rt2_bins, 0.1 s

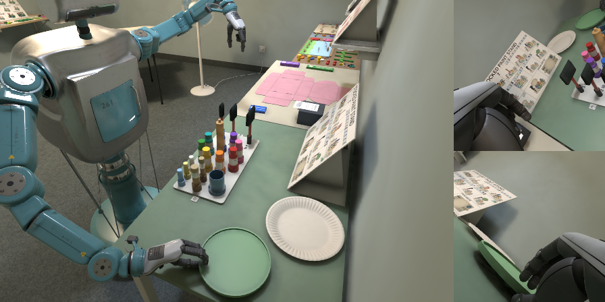R 681 -304 784, 60 40 -69, 58 38 72, 18, tips 16 31 124, 21 64 125, 4 64 126. L 418 485 1104, 0 0 -100, -92 39 0, 45, tips 15 -6 125, 16 -88 126, 6 -43 74. Base. Camera 913 -585 1419, -36 71 -61, 89 45 -1

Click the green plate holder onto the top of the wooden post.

0 129 129 128 128 128 128 202 128 128 128 128 128 128 128 128 128 128 128 128 128 128 128 137 128 128 128 128 128 128 128 128 128 128 128 128
